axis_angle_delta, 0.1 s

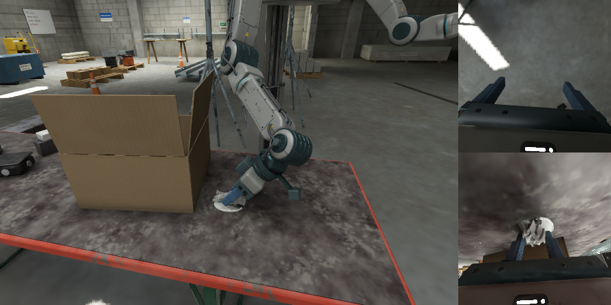R 426 -574 22, -51 -40 -76, 56 -83 6, 38. L 724 240 259, 0 0 -100, 0 100 0, 110. Camera 841 -840 406, -75 47 -46, 54 84 -1

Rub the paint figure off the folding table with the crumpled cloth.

right position: 0.0 -0.2 -0.2; rotation: 0.89 0.46 -0.01 5.6; gripper: 3.3
left position: 0.0 0.0 0.0
